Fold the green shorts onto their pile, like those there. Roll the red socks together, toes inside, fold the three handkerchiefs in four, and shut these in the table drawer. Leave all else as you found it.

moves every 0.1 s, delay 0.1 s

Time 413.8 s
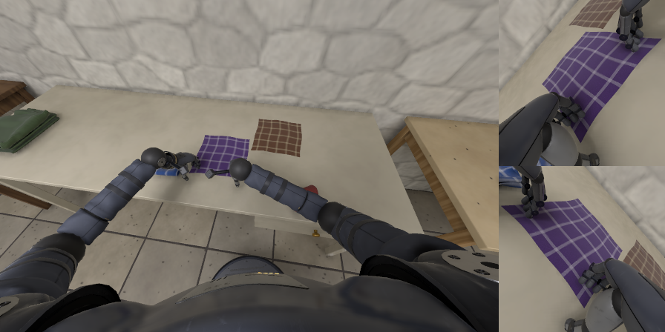C554 R483658347501600494484506599060t515510624i521584625m504585625r487584622l472586609e559619289 L432658355497600495455494411061t515491624i521415625m504415625r488416622l472414609e386605265 E495555

R497502478m501498501 L497502478r500502500l500501500
R497502479i500499500m501498501r500499500 L497502478t500495500i500503500m500501500r500505500l500505500
R497502479t500501500m500499501r500497500l500498500 L497502479t500499500i500501500r500502500l500502500
R497502480m500499500r500499500l500499500 L497502480i500501500m500501500r500498500l500498500
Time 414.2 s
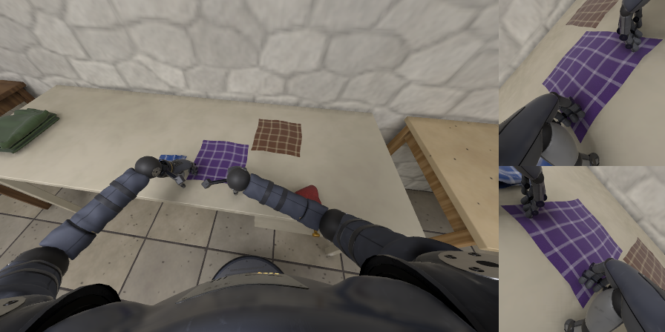C554 R482658338501600495484506599059t515510624i521584625m504584625r488584622l473586609e559622285 L431658346497600495455494411058t515488625i521416625m504416625r488419622l472418609e382604257 E495555

R497502481r500498500l500498500e501503494 L497502480i500501500m500501500r500497500
R498502481r500501500l500501500 L497502481m500502500
R498502482t500501500i500499500r500499500l500499500 L497502481t500499500i500501500m500501500r500502500l500502500
R498502483r500501500l500501500 L497502482t500499500i500502500m500501500r500501500l500501500
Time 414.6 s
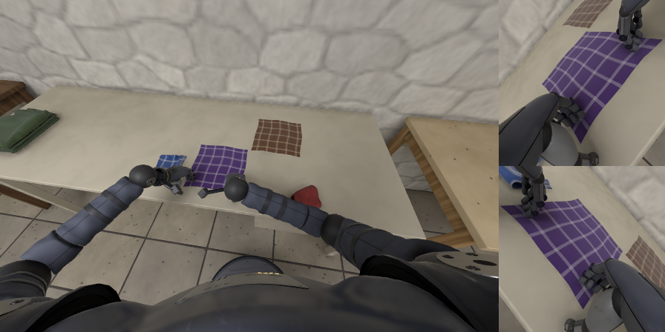C554 R480658330501600494484506599058t515510624i521583625m504583625r488583622l472585609e560623282 L430658338497600495455494411058t515489624i521416625m504417625r488417622l472414609e378601251 E495555

R497502483r500498500l500498500 L497502483i500501500r500502500l500502500
R497502484i500499500m500499500r500500499l500501500 L498502484i500502500r500499500l500499500
R498502485m500499501 L498502485
R499502487498500499500r500501500l500501500 L498502486r500499500
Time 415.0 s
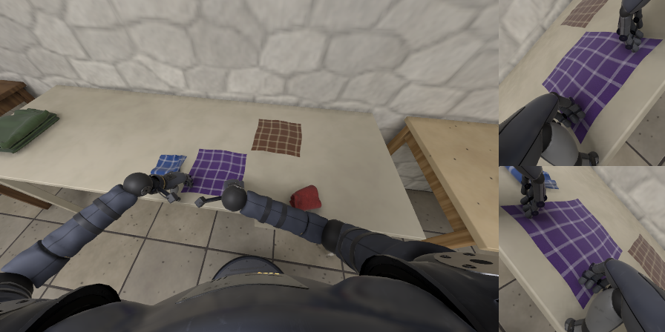C554 R479658324501600494484506599057t515511624i521583625m504583625r488582621l472585609e559625278 L429658332497600495455494411057t515488625i521417625m504417625r488418622l472416609e375599246 E495555

R499502488i500499500m500499501 L498502488m500501501
R499502492499500500500 L499502492
hold
hold
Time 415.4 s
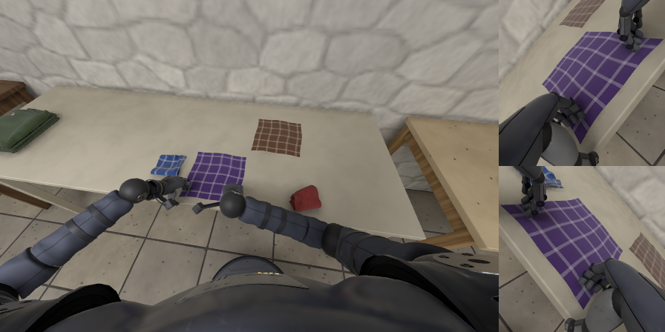C554 R479658320501600494484506599057t515511624i521582625m504582625r488583622l472585609e559625277 L428658328497600495455494411056t515488624i521418625m504418625r488417622l472415609e374598244 E495555

hold
R500504497505500501500t500503500i500499500m500499500r500494500l500493500 L499505497505500497500t500497500i500502500m500501500r500507500l500507500
R500506495512500502500t500507500i500496500m500498500 L498507494511499494500t500492500i500504500m500502500
R500507492515500502500t500501500i500499500m500499500r500495500e511503490 L498507491513499493500t500499500i500501500r500505500
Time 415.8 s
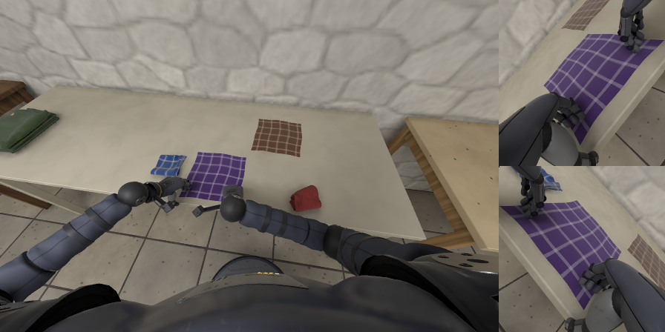C554 R479659319500600503484497599053t515514624i521581625m504582625r488578622l472579609e561626275 L428659327501600503455504411052t515485625i521420625m504419625r488422622l472421610e372597239 E495555

R499507492515500503500t500505500i500497500m500497500r500497500l500498500e510502490 L498507491513500493500t500495500i500503500m500503500r500503500l500503500
R499507494515500503500t500501500i500499500m500500501e509503489 L498507493513501493500t500499500i500501500m501500500r500501500l500501500
R499507494515500503500t500505499i500497500m500499500e507503488 L499507494514500493500t500495499i500503500m500501500r500501500
R499506493515500503500t500502500i500497500m500497500e506503489 L500506493514500493500t500499500i500503500m500503500r500499500
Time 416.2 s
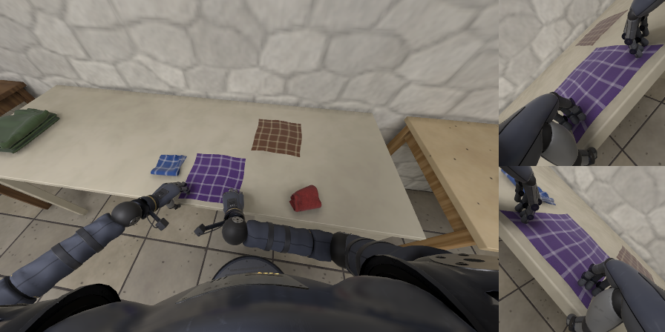C554 R478661317496596526485474595048t515517624i521579625m504582625r488576622l472578609e565627270 L428661325512596524456527414047t515481624i521422625m504419625r488425622l472423610e372595228 E495555

R499505493515500503500t500503500i500495500m500495500r500498500l500498500 L500505493513500493500t500498500i500505500m500505500r500502500l500502500
R499504494514500502500i500495500m500495500 L499505494512500494500i500505500m500505500
R499504496512500502500t499504500i500495500m500495500r500496500l500496500 L499504495511500495500t500496500i500505500m500505500r500504500l500504500
R499503496510500502500i500495500m500495500 L500503495509500496500m500505500
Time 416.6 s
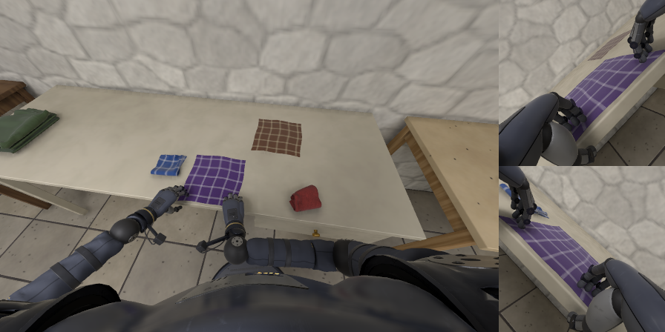C554 R477662315493589545486454588040t515521624i521574625m504576625r488573622l472575609e566628266 L428662323521589541460546421040t515479624i521426625m504424625r488427622l472425610e375597221 E495555

R499502497508500501500t500504500i500495500m500495500r500496500l500496500 L500502496507500496500t500496500i500505500m500505500r500504500l500504500
R499502497507500501500t500503500i500495500m500495500 L500502496506500496500i500505500m500505500
R499502497507500501500t500504500i500494500m500495500r500496500l500496500 L500502496507500496500t500496500i500505500m500505500r500504500l500504500
R499501496507500501500t500504500m500495500 L500502496507500497500i500505500m500505500r500503500
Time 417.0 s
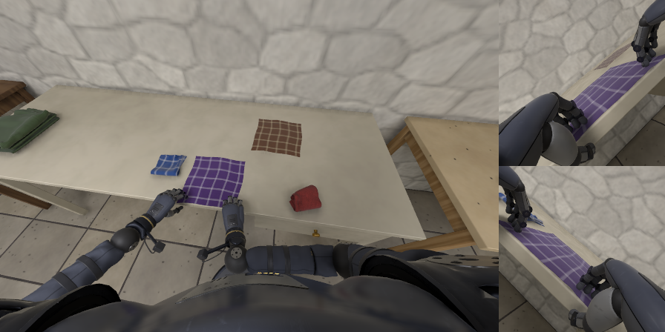C554 R477662314491583556487444582031t515525624i521570626m504572626r488569622l472571609e566629264 L428662322526582550463557427031t515475624i521431626m504429625r488431622l472430610e376598218 E495555

R499501496508500501500t500504500i500494500m500494500r500496500l500496500 L500502496507500497500t500498500i500502500m500501500r500505500l501505500
R499501497507500501500t500504500m500494500r500497500 L500501496506500497500t500494499i500505499m500502499r500505500l501505500
R499501497506500501500i500497499m500499499r500495500l500495500 L501501496506500497500t499496500i500507500m500506500r500504500
R499501498505500501500t500507498i500494498m500497498r500495500l500494500 L501500498505500497500t499496500m500505500
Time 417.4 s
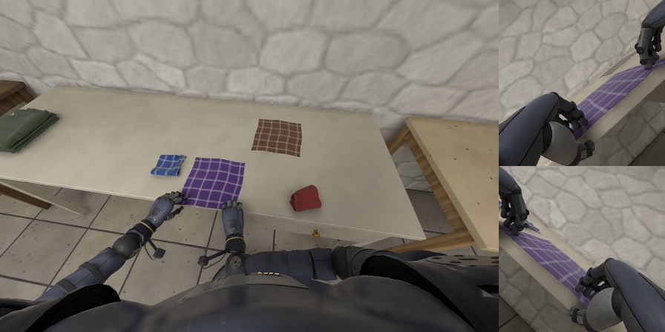C554 R477662313490576564488435575022t515530624i521566626m504567626r488564622l472566609e565629263 L428662321530576558466565433022t515470624i521435626m504433625r488437622l473435610e378600216 E495555

R499500498504500501500t500504500i500493500m500494500r500495500l500494500 L500500498503500498500t500497500i500506499m500505500r500504500l500504500
R499497500500500500500i500496500m500496500 L501498500499500501500t500496500i500506499m500506500r500504500
R499496501497500499500t500501501i500495500m500496501r500495500l501495500 L501497501497500502500t500496500i500508499r500505500l500506500
R499497501501500500500t500503500i500493499m500495500r500495500l501494500 L501497500501500499500t500496500m500506500r500505500l500506500
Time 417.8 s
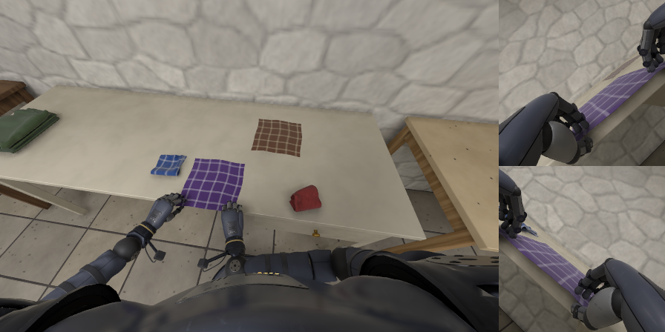C554 R476661313490575565488434574013t515534624i521561626m504562625r488558622l472559609e564629263 L429661320530575559466566433011t515466624i521441626m504439626r488442622l473440610e378600215 E495555

R499498500507500502500t500504500m500495500r500495500l500494500e498499504 L500498499507500496500t500496500i500506499m500506499r500505500l500506500
R499499500507500502500t500504500i500495500m500494500r500495500l500494500 L500499499506500497500t500496500i500506500m500506500r500506500l500506500
R500499500t500504500i500496500m500495500r500495500l500494500 Lt500496500m500505500r500506500l500506500
Rt500499500i500495500m500494500r500495500 Lt500496500i500505500m500505500r500506500l500505499
